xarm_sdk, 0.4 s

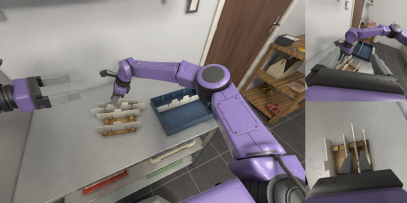R 624 19 111, 8 48 -87, 99 -17 0, 24. L 500 120 338, 34 -91 -26, -93 -36 3, 94. Base. Camera 125 -26 605, 64 -22 -74, -32 -95 0
right.set_servo_cartesian([624.2, 19.2, 111.2, -179.7, -29.2, 80.4])
right.set_gripper_position(215)
left.set_servo_cartesian([499.7, 120.1, 337.7, 173.4, -75.1, -62.8])
left.set_gripper_position(850)
base.move(0.0, 0.0, 0.0)

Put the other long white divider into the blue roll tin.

right.set_servo_cartesian([627.7, 44.6, 64.8, -180.0, -28.7, 80.6])
left.set_servo_cartesian([499.8, 120.1, 337.6, 173.4, -75.1, -62.8])
base.move(0.1, 0.0, 0.0)
